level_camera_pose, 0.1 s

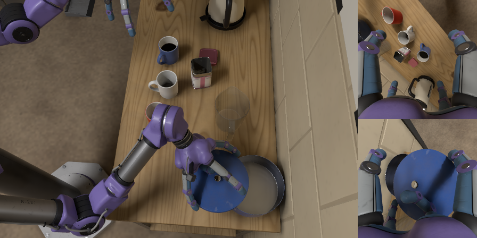R 72 959 207, 52 74 -44, -58 68 45, 64, tips 0 -110 179, 108 0 178, 0 -26 113, -108 0 179. L -171 800 746, 21 94 -27, -97 24 8, 195, tips 0 110 179, 110 0 179, 0 -110 179, -110 0 179. Camera 1095, -4 92 40, 100 5 0
R518740302552574456442568545064t500500500i500500500m500500500r500500500 L457700436521594473403524508195t500500500i500500500m500500500r500500500

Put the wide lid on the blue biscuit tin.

R529740302554573458442568545065i492500502m500500501r509500503
